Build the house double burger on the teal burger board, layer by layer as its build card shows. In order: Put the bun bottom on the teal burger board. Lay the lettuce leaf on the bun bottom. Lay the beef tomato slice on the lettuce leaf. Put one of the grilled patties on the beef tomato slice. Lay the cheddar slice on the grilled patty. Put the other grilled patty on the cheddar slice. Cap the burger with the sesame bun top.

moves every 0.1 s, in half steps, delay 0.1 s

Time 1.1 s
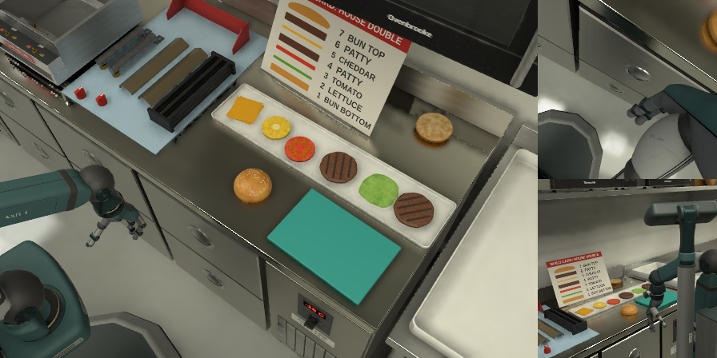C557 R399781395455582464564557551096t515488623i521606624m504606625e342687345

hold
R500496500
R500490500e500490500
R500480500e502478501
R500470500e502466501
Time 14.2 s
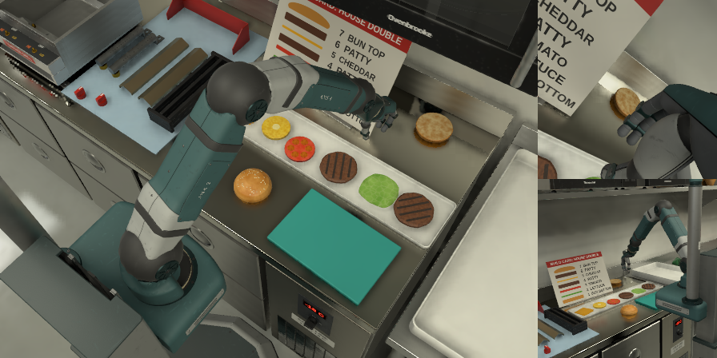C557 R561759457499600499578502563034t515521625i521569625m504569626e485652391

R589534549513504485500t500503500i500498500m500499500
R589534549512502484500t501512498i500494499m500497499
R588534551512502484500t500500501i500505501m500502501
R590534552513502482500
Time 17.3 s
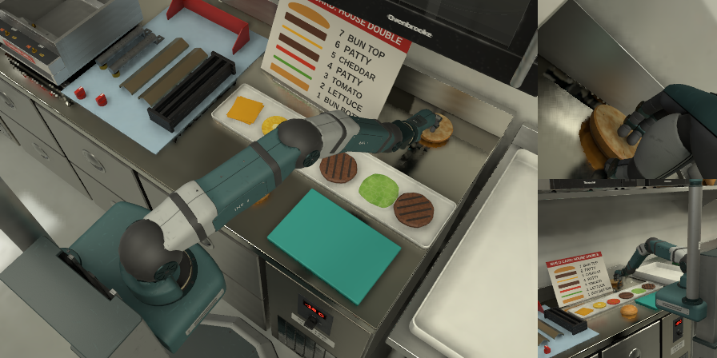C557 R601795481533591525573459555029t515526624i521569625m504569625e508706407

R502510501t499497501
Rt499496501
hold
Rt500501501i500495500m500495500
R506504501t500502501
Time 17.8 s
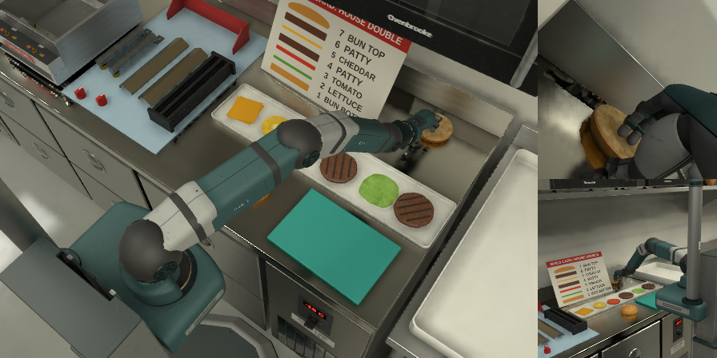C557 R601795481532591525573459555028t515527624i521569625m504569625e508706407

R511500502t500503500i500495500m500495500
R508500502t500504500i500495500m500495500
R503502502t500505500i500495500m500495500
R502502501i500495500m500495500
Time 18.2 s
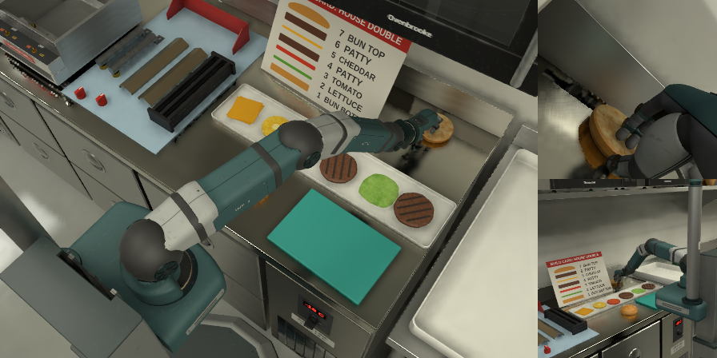C557 R602795482532591524573459555018t515530624i521563626m504563626e509707407

R502504501t500505500i500494500m500494500
R502504501t500506500i500494500m500494500
R502504501t500506500i500493500m500494500
Rt500506499i500493499m500493499
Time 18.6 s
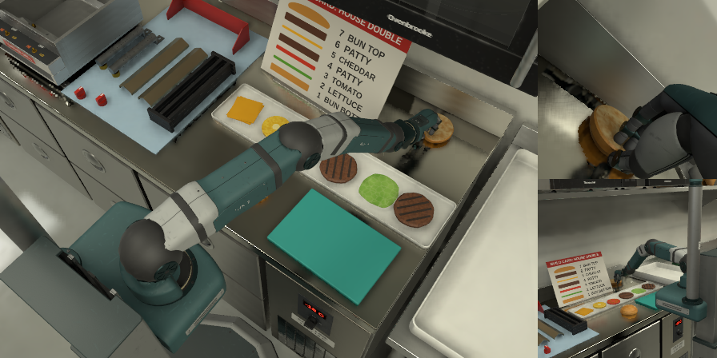C557 R602795482533591525573459555008t515535625i521557626m504557626e509708407

Rt500507499i500492499m500493499
Rt500507499i500492498m500492499
Rt500502499i500492498m500493499
Rt500507498m500496498
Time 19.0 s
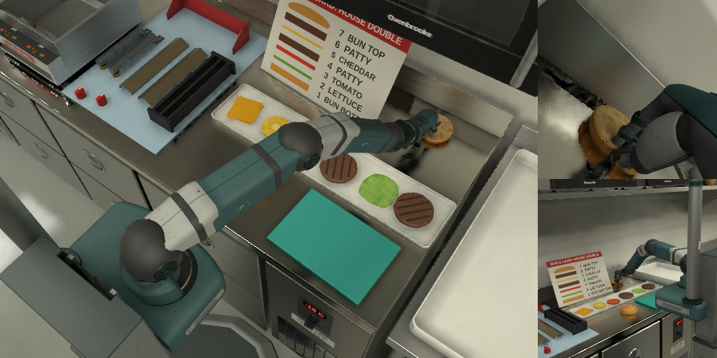C557 R602795482533591525573459555001t515537626i522553626m504552627e509709407

Rt501510497i499493497m501496497
R500502500i499494498
R500488500
R500470500
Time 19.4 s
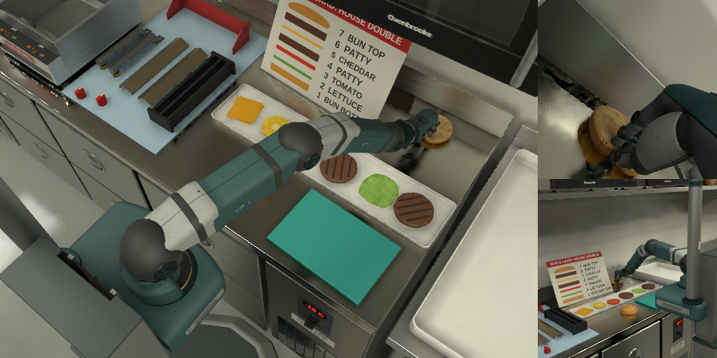C557 R602795482533591524573459555000t515537625i522552626m504551626e509709407

R499456497499500502500
R498444496498500503500
R492430493496500507500
R488420493492500509500
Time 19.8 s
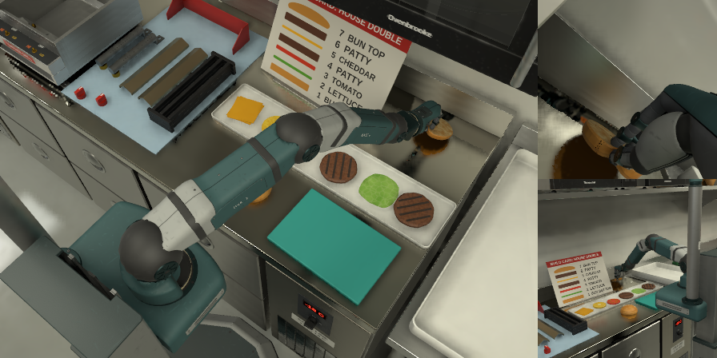C557 R602785481531592523574461555000t515537625i522551626m505551626e508701406

R486420492492500509500
R489430491493500508500
R492448493496500507500
R495468497497500505500
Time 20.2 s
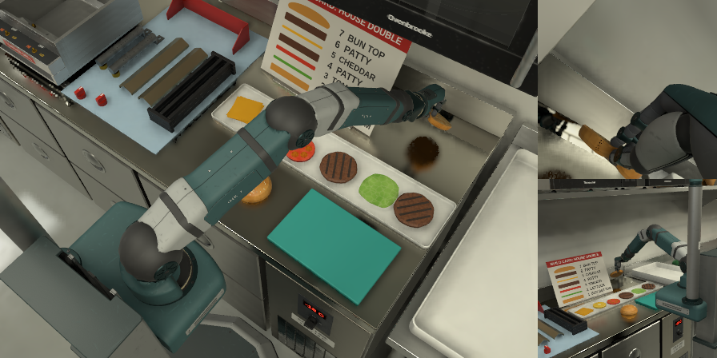C557 R599769479526595519576468557000t515537625i522551626m505551626e505686404

R498484499498500503500
hold
hold
hold
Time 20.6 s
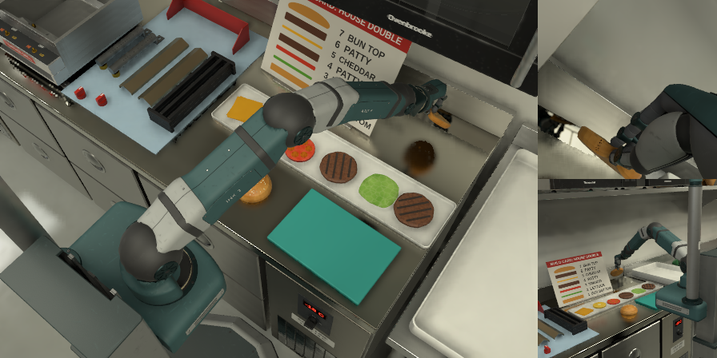C557 R598766479524596518577471557000t515537625i522551626m505551626e504683403

hold
hold
hold
hold
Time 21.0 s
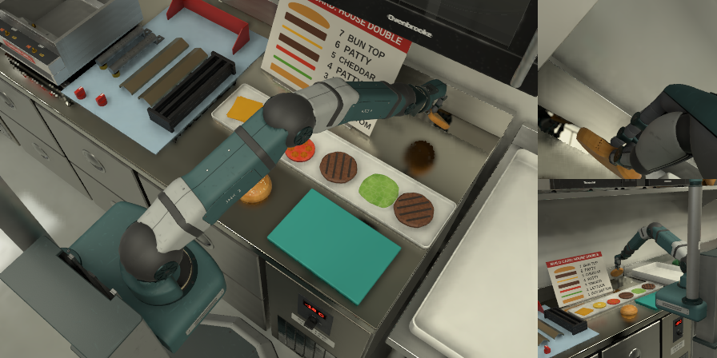C557 R598766479524596518576470557000t515537625i522551626m505551626e504683403

hold
hold
hold
B492500500
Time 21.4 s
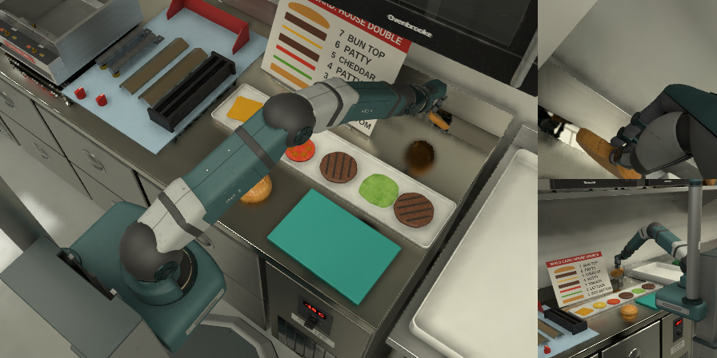C557 R598766479524596518576470557000t515537625i522551626m505551626e504683403

B477500500
B463500500
B458500501
B463500501
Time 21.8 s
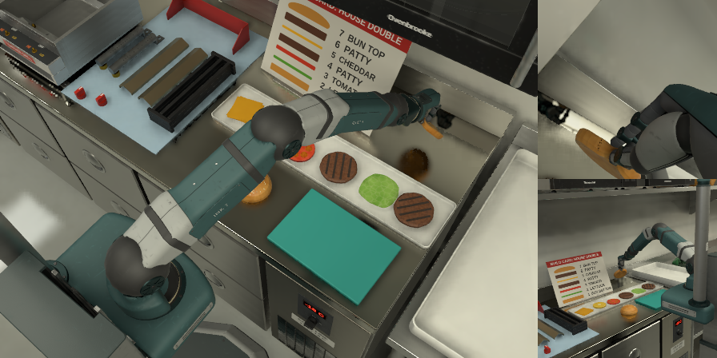C557 R593766472523596518577471557000t515537625i522551626m505551626e498683396

B476500501
hold
hold
hold
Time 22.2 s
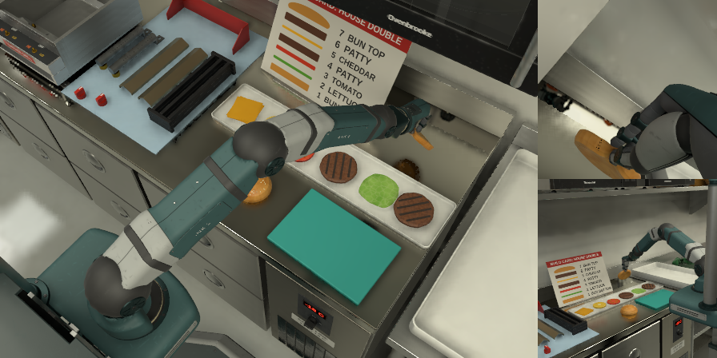C557 R586765463524595518576470557000t515537625i522551626m505551626e491683387

hold
hold
hold
hold
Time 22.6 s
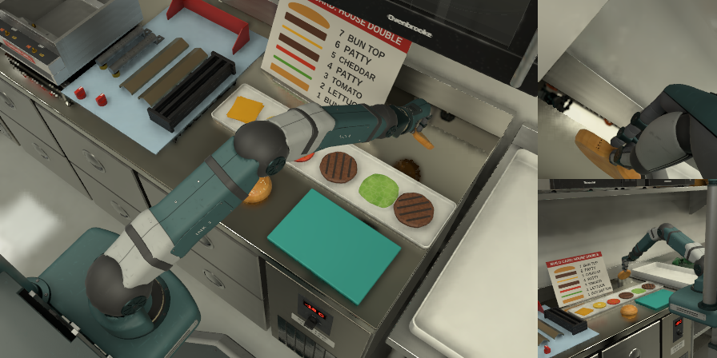C557 R586766463524596518576470557000t515537625i522551626m505551626e492683387

hold
hold
hold
hold
